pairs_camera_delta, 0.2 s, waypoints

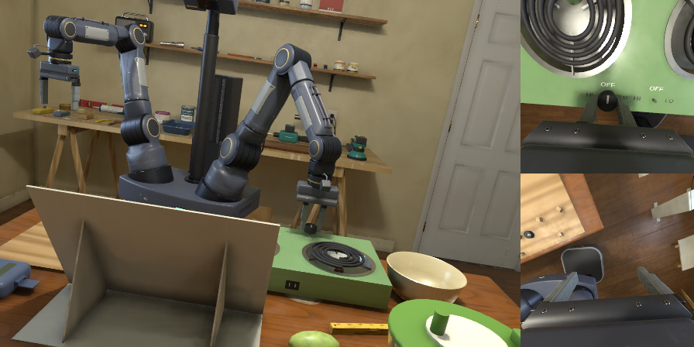R -626 -219 1274, -14 96 25, -93 -21 30, 110. L 142 148 1151, -14 96 25, -99 -15 3, 33. Base. Camera 502, 14 -96 -25

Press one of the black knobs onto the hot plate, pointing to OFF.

R: position x=+0 y=+0 z=+0 | L: position x=+0 y=+5 z=+1 grip=-33 | base forward=+0 left=+0 turn_left=+0.0
